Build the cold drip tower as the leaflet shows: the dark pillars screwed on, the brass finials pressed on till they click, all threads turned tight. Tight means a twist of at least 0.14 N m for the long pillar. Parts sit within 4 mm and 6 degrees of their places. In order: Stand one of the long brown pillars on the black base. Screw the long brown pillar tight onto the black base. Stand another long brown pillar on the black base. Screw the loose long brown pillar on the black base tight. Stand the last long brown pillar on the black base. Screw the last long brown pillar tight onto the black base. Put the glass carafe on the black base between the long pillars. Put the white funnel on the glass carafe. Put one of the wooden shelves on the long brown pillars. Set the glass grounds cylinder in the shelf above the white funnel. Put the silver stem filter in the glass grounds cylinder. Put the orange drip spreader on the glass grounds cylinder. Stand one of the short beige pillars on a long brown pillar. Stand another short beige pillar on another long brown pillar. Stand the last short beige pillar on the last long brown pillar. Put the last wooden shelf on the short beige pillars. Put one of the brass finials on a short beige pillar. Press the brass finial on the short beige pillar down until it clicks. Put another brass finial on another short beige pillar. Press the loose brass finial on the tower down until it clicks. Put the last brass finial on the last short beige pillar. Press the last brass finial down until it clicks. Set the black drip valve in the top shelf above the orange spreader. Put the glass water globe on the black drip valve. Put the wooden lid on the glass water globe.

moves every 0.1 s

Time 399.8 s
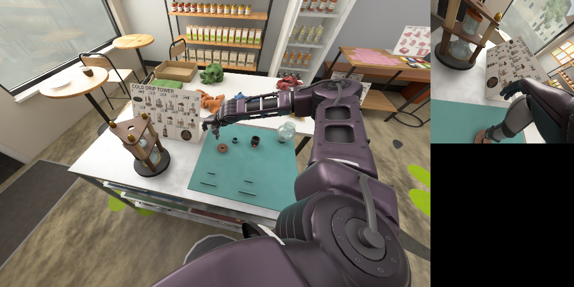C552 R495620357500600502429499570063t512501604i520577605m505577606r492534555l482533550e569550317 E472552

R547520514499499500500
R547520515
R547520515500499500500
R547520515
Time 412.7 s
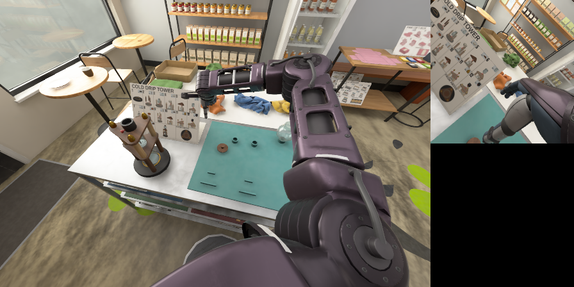C552 R489601376500600500501500600073t513496605i520582606m506582606r492534555l482533550e547539324 E472552

R550511509500508499500
R551512509500508499500
R552511508500508500500
R552511507500508500500
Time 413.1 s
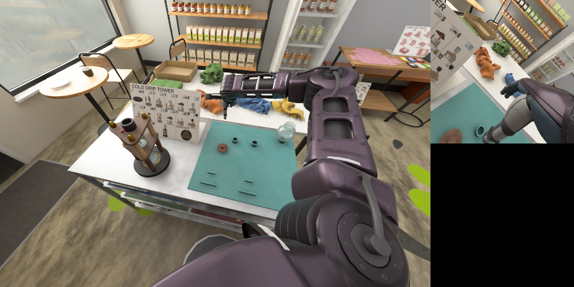C552 R512606380500600500513500599073t513496605i520582606m506582606r492534555l482533550e562544320 E472552

R551511506500508500500
R551511505500508500500
R551510504501508500500e524503485
R552511503501508499500
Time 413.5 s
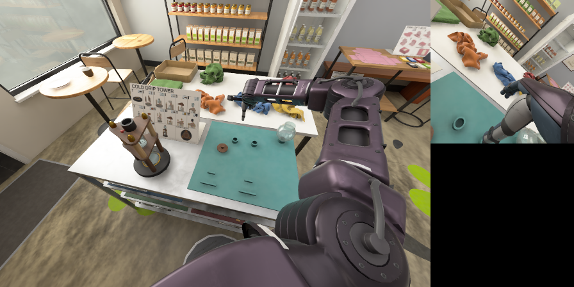C552 R535612383500600500525500597073t513496605i520582606m506582606r492534555l482533550e573547314 E472552

R552511502500508499500
R552512502500508500500
R552511502500508500500
R553511500500508500500
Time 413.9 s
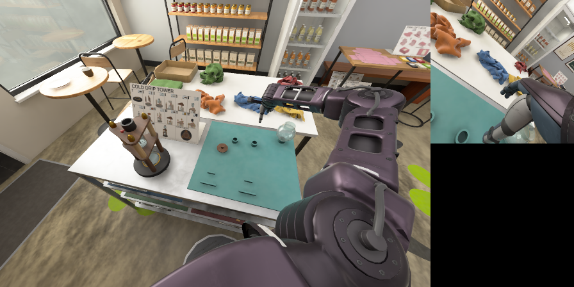C552 R558617385500600500536500593073t513496605i520582606m506582606r492534555l482533550e581549308 E472552

R552510499500508500500
R552511499500508500500
R551511499501508500500
R548510499501507499500
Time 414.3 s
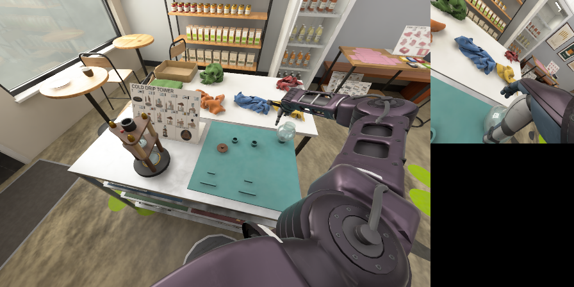C552 R580622385499600500547500589073t513496605i520582606m506582606r492534555l482533550e586552303 E472552

R545509499500506499500
R536507499500505500500
R526504499501504500500
R516502499501503499500
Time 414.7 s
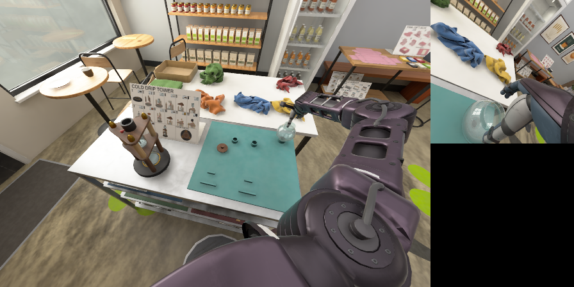C552 R595625385499600500553500585073t513496605i520582606m506582606r492534555l482533550e587553302 E472552

R509501499500502499500e497499504
R503501499
hold
hold
hold
